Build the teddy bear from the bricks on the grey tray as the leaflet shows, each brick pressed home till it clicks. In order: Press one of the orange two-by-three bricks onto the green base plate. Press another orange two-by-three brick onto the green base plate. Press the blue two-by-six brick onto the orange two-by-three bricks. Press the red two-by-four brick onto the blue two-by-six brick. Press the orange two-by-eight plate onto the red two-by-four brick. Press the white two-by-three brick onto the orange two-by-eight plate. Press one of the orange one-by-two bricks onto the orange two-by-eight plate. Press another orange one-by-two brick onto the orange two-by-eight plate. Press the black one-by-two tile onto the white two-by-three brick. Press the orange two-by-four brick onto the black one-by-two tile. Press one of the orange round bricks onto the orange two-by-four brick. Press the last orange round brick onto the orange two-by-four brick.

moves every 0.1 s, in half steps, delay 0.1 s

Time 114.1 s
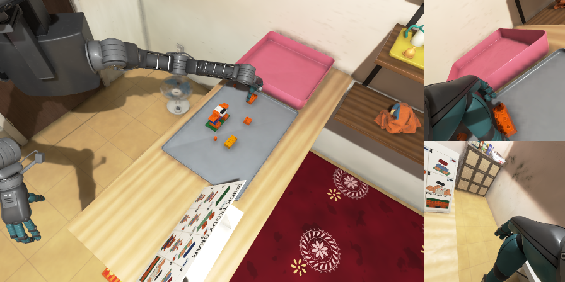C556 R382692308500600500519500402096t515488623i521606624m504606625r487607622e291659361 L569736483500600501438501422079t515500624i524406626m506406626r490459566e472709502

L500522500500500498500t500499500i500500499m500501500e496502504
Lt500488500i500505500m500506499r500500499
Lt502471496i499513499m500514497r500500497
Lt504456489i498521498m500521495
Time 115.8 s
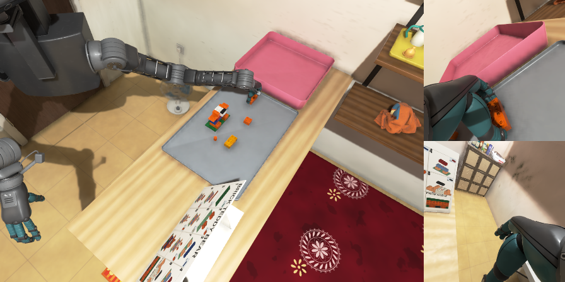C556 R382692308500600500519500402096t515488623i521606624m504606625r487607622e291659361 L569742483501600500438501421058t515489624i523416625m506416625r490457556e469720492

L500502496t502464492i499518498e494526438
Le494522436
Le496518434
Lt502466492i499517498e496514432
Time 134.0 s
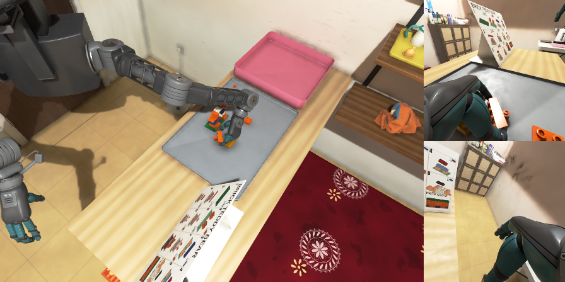C556 R381692308500600500519500402096t515488623i521606624m504606625r487607622e291659361 L525743418444583495491500600038t515490624i514418625m506456568r490460559e477668419

L500496500
L502480498m500500497r500499498e500478502
L500460494500500496500e496454498
L498450480501500476500e465436465
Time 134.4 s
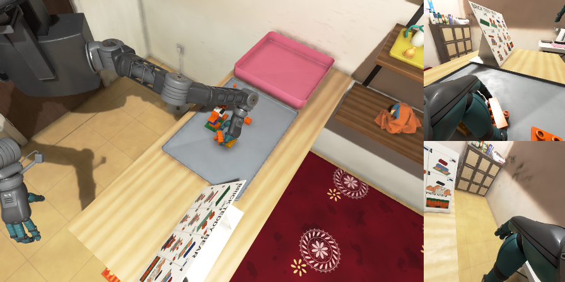C556 R381692308500600500519500402096t515488623i521606624m504606625r487607622e291659361 L525741418444583495491500600038t515490624i514418625m507456565r490459557e477666419

L493452462505502452500i504526496m500499499r500498499e430434430
L487464452506502434500
L485480452506500428500
L485490458506500424500
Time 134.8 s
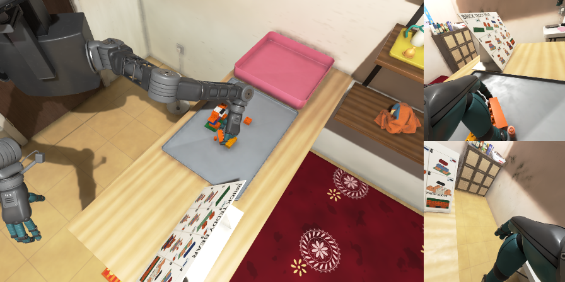C556 R382692308500600500519500402096t515488623i521606624m504606625r487607622e291659361 L525733412469595497491501600039t515490624i515418625m506456563r490457556e466654408

L487496460508500424500
L487500460508500424500e374498439
L487506458506502424500e381498453
L487510458506502422500e395488471
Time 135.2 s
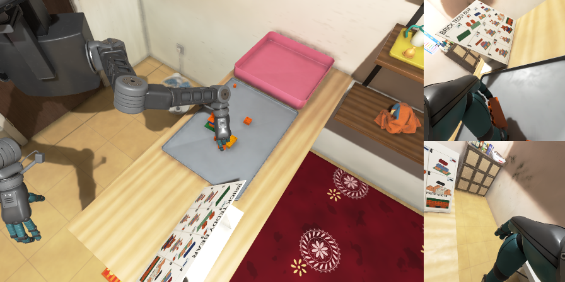C556 R382692308500600500519500402096t515488623i521606624m504606625r487607622e291659361 L524732403521598501491501600039t515490624i516418625m506455563r490457556e441650393

L489516460508500424500e409492480
L489526466508500432500e424512482
L491534474507500440500e419580474
L494538480505500452500e417626476
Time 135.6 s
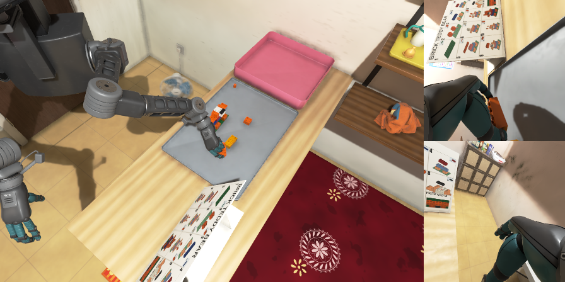C556 R381692308500600500519500402096t515488623i521606624m504606625r487607622e291659361 L524734396567574506491500600039t515490624i516418625m506455563r490457556e423650388

L494542486501500470500e436620486
L496534492e466576497
L502516498500500496500e490532500
hold
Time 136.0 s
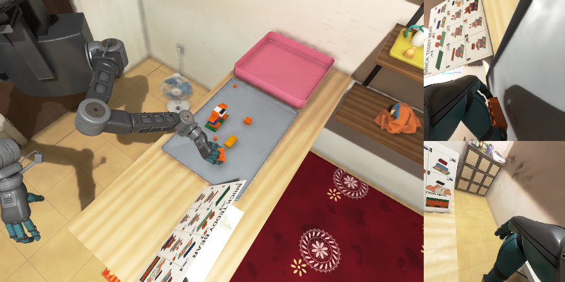C556 R381692308500600500519500402096t515488623i521606624m504606625r487607622e291659361 L523741393582557508491500600039t515490624i516418625m506455563r490457556e410670385

hold
Lt503475496
L500502500
L502508502498500502500
